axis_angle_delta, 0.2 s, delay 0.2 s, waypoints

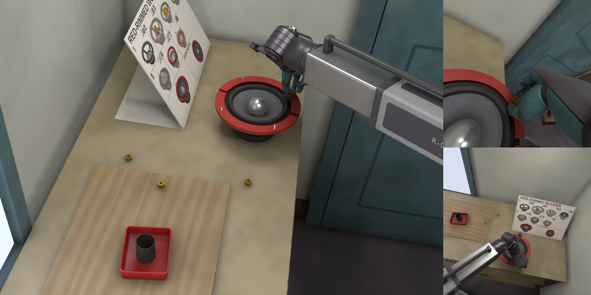R 602 -393 116, -2 1 -100, -33 -94 0, 23, tips 15 29 122, 24 67 123, 6 67 123, -8 31 75, -18 31 66. Base. Camera 383 819 1059, 23 -68 -70, -92 -37 7

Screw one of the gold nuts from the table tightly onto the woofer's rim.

position: -0.2 0.1 0.1; rotation: 0.01 -0.02 1.00 51.6; gripper: 2.4; thumb: 0.0 0.0 0.0; index: 0.0 0.0 0.0; middle: 0.0 -0.1 -0.1; ring: 0.0 0.1 0.3; little: 0.0 0.2 0.5
base: 0.0 0.0 0.0
